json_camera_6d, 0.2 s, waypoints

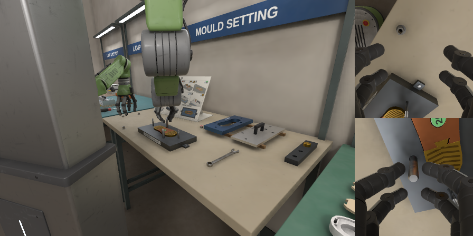R -61 5 889, 3 95 31, -93 14 -35, 19, tips 19 -17 147, 18 18 147, -18 17 146, -18 -17 147. L -281 -40 949, 4 96 29, 28 -29 92, 70, tips 18 43 147, 18 -43 147, -18 -43 147, -18 43 147. Base. Camera 325, -3 -96 -29
{"right": {"position": [-0.061, 0.005, 0.889], "rotation": [0.375, 0.274, -0.886, -0.927, 0.138, -0.350], "gripper": 0.019, "thumb": [0.019, -0.017, 0.147], "index": [0.018, 0.018, 0.147], "middle": [-0.018, 0.017, 0.146], "ring": [-0.018, -0.017, 0.147]}, "left": {"position": [-0.281, -0.040, 0.949], "rotation": [-0.960, -0.044, 0.277, 0.278, -0.287, 0.917], "gripper": 0.070, "thumb": [0.018, 0.043, 0.147], "index": [0.018, -0.043, 0.147], "middle": [-0.018, -0.043, 0.147], "ring": [-0.018, 0.043, 0.147]}, "base": [0.000, 0.000, 0.000]}

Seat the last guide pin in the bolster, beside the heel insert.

{"right": {"position": [-0.064, -0.020, 0.883], "rotation": [0.375, 0.269, -0.887, -0.927, 0.135, -0.351], "gripper": 0.019, "thumb": [0.019, -0.017, 0.147], "index": [0.018, 0.018, 0.146], "middle": [-0.018, 0.017, 0.146], "ring": [-0.018, -0.017, 0.147]}, "left": {"position": [-0.281, -0.040, 0.948], "rotation": [-0.960, -0.046, 0.277, 0.278, -0.287, 0.917], "gripper": 0.070, "thumb": [0.018, 0.043, 0.147], "index": [0.018, -0.044, 0.147], "middle": [-0.018, -0.043, 0.147], "ring": [-0.018, 0.042, 0.147]}, "base": [0.000, 0.000, 0.000]}
